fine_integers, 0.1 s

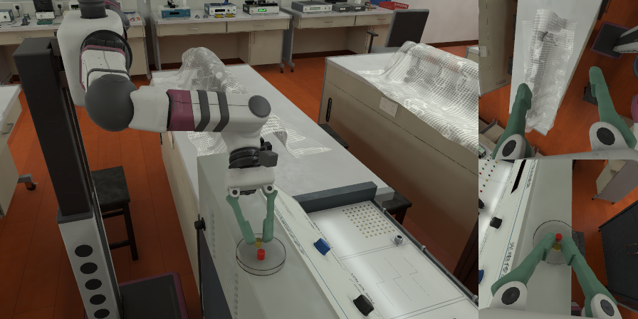R 286 -633 36, -8 -76 -64, -99 10 0, 13. L 253 292 337, 37 -9 -93, -80 -54 -26, 100. Camera 104 -1075 478, 27 81 -52, 95 -30 1
28620,-63288,3579,15957,-17742,7494,1260,25349,29153,33686,-26093,14530,-5619,10000

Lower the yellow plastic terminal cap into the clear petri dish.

28625,-63297,2763,15957,-17727,7522,942,25361,29155,33679,-26092,14529,-5619,10000
